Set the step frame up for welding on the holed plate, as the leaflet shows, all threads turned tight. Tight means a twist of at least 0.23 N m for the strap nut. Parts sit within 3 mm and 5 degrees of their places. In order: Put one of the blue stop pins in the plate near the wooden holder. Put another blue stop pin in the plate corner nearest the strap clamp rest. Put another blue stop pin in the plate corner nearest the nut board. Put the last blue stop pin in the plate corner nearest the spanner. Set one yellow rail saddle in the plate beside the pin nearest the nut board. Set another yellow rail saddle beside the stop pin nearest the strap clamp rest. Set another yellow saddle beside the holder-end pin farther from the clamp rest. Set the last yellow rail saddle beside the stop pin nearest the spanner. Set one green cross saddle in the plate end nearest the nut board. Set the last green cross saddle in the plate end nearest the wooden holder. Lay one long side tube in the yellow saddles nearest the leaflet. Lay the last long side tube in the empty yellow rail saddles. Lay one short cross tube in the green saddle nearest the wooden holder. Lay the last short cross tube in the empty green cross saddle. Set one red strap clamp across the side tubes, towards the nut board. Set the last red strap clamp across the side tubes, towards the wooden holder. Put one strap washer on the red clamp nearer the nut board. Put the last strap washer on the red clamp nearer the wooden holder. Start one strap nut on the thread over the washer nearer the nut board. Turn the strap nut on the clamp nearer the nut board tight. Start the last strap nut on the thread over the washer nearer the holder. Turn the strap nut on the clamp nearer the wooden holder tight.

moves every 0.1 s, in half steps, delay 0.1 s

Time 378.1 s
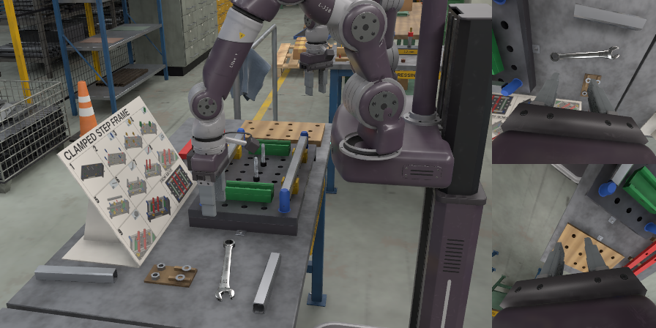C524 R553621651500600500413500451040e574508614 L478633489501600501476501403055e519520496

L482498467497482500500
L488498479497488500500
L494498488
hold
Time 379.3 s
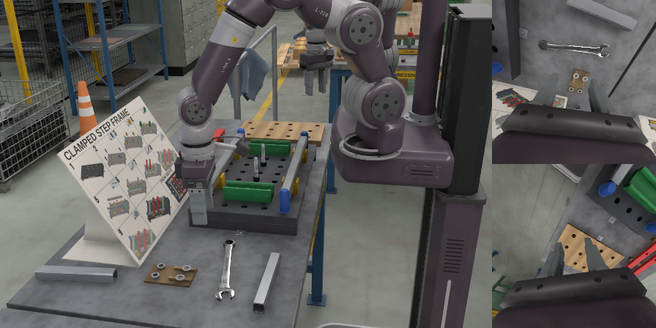C524 R553621651500600500413500451040e574508614 L474633482500600500488500401058e516522492

L500500500 B525506500
B538510500
B548514500
B555515500
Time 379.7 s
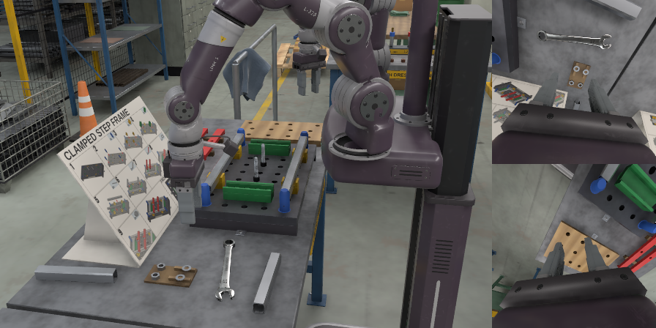C524 R545621650500600500413500451040e564508614 L465632482500600500488500401058e506522491

B556515500
B553515500
B547513500
L507496500 B537510500
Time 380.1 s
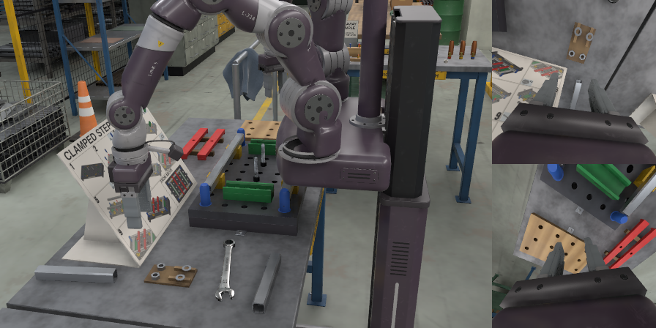C524 R521621649500600500413500451040e539508612 L442633480501600500488500401058e482522490

B524506500
hold
hold
hold
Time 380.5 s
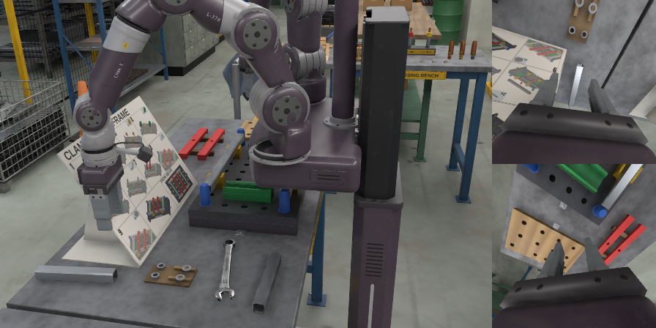C524 R506621648501600500413501451040e528508612 L427633480501600500488500401058e470521490

hold
hold
hold
hold
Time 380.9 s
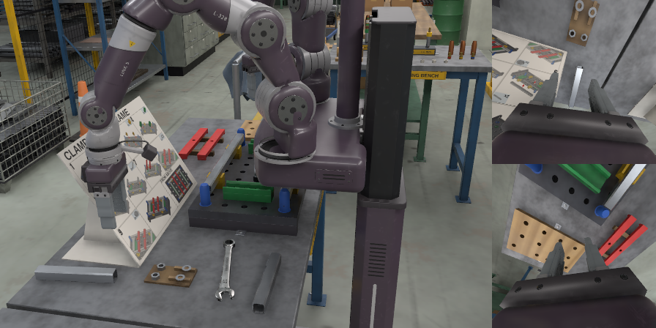C524 R508621649500600500413500451040e528508612 L428632480500600500488500401058e470522490

hold
hold
L502498491
L497500480
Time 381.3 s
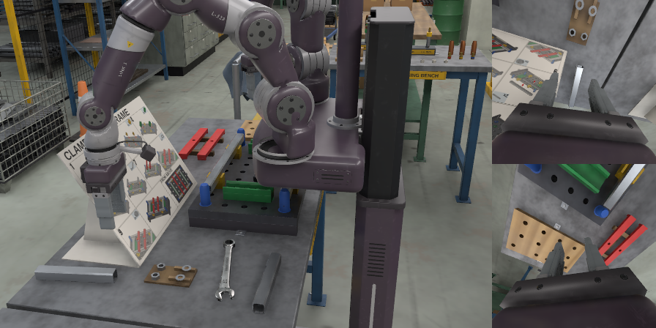C524 R507621649500600500413500451040e528508612 L428632480500600500488500401058e470522490

L489504464
L479512455
L463530463499500502500
L447550478
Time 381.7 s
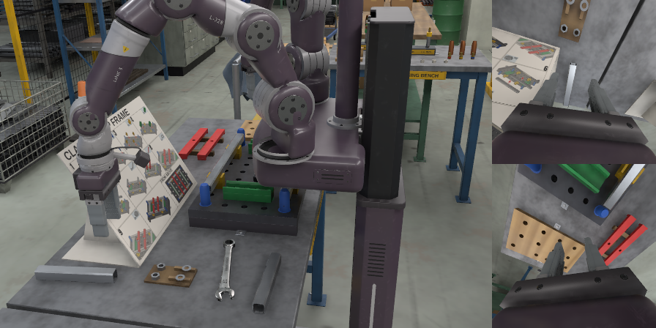C524 R507621649500600500413500451040e528508612 L425634473501600500488500401058e468524486

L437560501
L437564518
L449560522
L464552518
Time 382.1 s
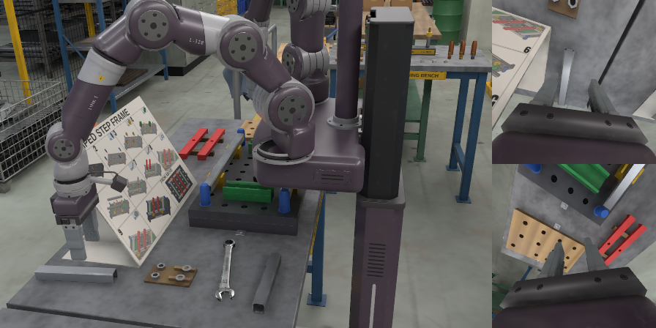C524 R507621649500600500413500451040e528508612 L412646472501600500488500401058e456537484

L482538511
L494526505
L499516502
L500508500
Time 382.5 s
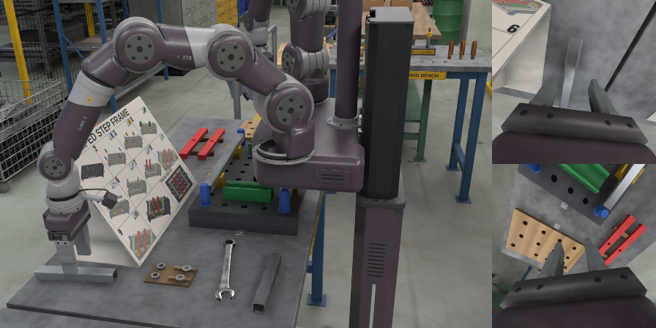C524 R507621649500600500413500451040e528508612 L407656475500600499488499401058e451546485

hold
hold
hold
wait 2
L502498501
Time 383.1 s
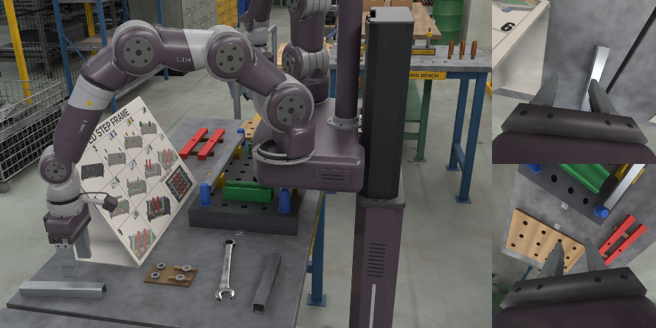C524 R507621649500600500413500451040e528508612 L407657475500600499488499401058e450547485

hold
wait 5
L500498493502498501496
L499498482502498501488
L494498468500496500500
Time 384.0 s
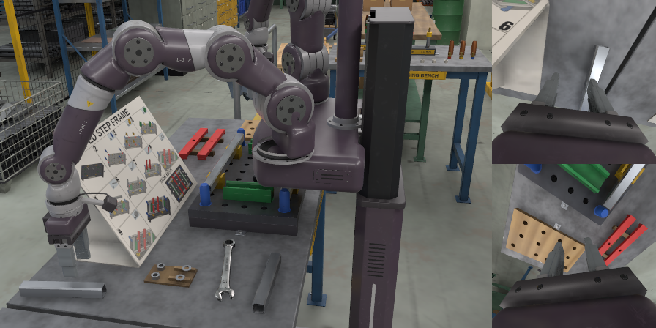C524 R507621649500600500413500451040e528508612 L407657474500600500489500401046e451547485

L491498458500496500495
L490498463
L493498472499498502500
L498496483
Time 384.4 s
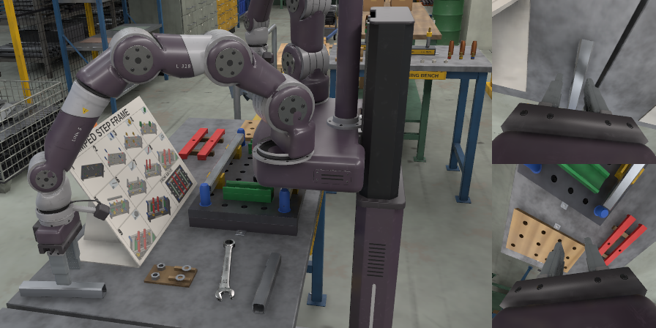C524 R507621649500600500413500451040e528508612 L404657466500600500491500400041e450549480

L502498491
hold
L500498500500498500500
hold
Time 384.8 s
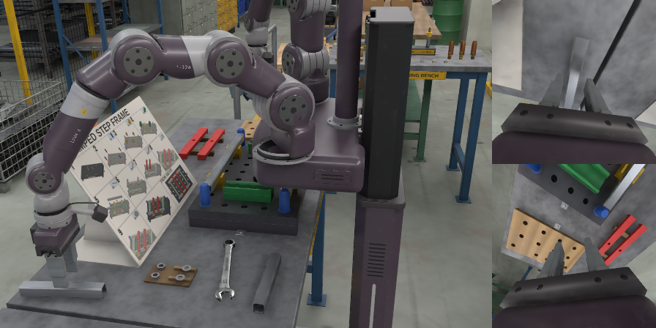C524 R507621649500600500413500451040e528508612 L404657464499600500492500400041e450550479

L502498501500500500500
hold
L503502500
L500510500
L500518500
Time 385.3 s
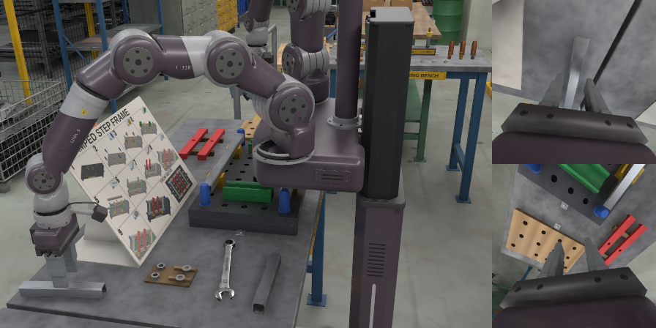C524 R507621649500600500413500451040e528508612 L404657464499600500492500400041e450550479

L500522500
L503520500500498500500
L503512500
L503504500
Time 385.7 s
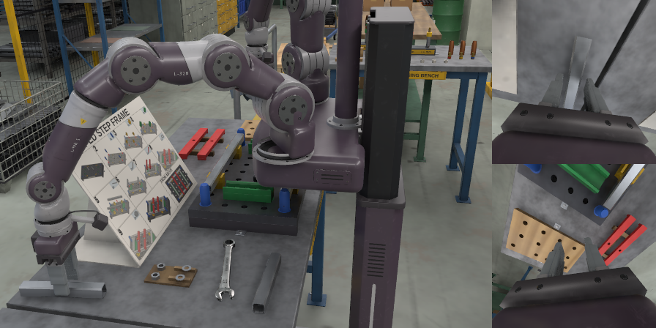C524 R507621649500600500413500451040e528508612 L404662464500600500493500400041e449554478

hold
hold
L502498501499500502479
hold
